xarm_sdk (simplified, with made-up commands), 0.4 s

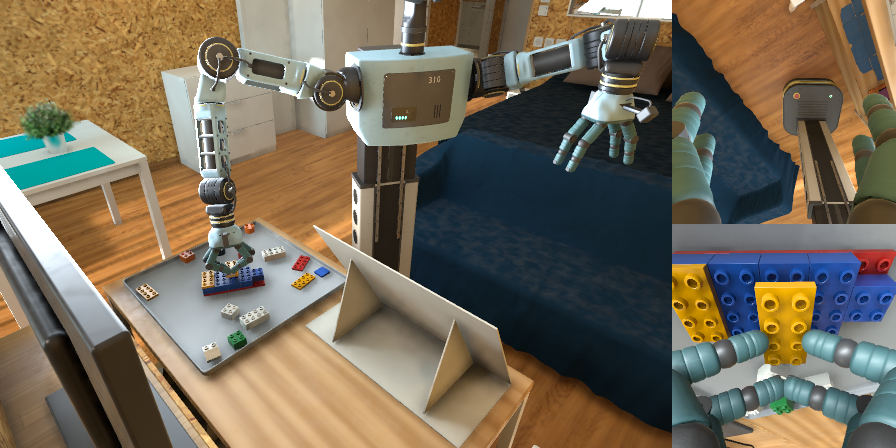R 251 -542 55, 28 1 -96, -3 100 0, 20, tips 19 -17 109, 19 19 109, -19 6 108, -19 -6 108. L 508 215 393, 0 0 -100, 0 -100 0, 112, tips 19 66 131, 19 -66 131, -19 -66 131, -19 66 131. Base. Camera 1164 -471 733, -83 19 -52, 23 97 -2
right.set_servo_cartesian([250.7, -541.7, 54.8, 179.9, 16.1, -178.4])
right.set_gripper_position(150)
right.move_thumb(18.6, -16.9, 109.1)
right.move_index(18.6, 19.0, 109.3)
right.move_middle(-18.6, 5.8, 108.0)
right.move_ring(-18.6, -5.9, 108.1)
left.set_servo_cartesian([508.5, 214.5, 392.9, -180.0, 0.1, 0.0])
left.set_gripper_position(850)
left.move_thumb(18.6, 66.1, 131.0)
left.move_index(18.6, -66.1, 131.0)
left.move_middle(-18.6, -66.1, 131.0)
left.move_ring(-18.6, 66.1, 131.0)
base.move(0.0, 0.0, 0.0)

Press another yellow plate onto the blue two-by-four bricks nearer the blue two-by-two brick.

right.set_servo_cartesian([249.5, -542.1, 50.3, 179.8, 16.0, -178.5])
right.set_gripper_position(34)
right.move_thumb(18.6, -12.7, 106.9)
right.move_index(18.6, 12.0, 105.3)
right.move_middle(-18.6, 2.1, 105.6)
right.move_ring(-18.6, -2.2, 105.6)
left.set_servo_cartesian([508.5, 214.4, 392.8, -180.0, 0.1, 0.0])
